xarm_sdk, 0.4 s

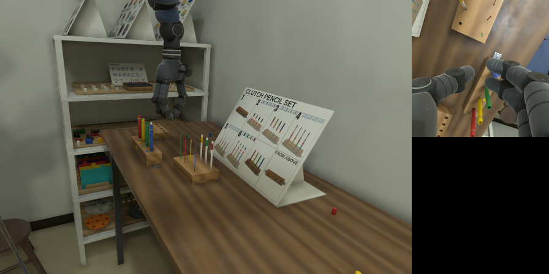R 671 -82 189, -1 -3 -100, -99 -17 1, 16, tips 0 -20 177, 15 18 178, -15 18 178. Base. Camera 178 -846 412, 62 72 -32, 77 -64 5
arm.set_servo_cartesian([670.9, -81.7, 188.9, 179.2, -1.5, -80.4])
arm.set_gripper_position(87)
arm.move_thumb(0.0, -20.0, 176.6)
arm.move_index(15.2, 18.2, 178.3)
arm.move_middle(-15.2, 17.9, 178.0)
base.move(0.0, 0.0, 0.0)

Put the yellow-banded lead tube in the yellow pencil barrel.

arm.set_servo_cartesian([711.7, -149.3, 176.6, 179.5, -1.3, -80.9])
arm.set_gripper_position(91)
arm.move_thumb(0.0, -20.3, 176.8)
arm.move_index(15.2, 18.7, 178.5)
arm.move_middle(-15.2, 18.6, 178.3)
base.move(-0.2, 0.2, 0.0)
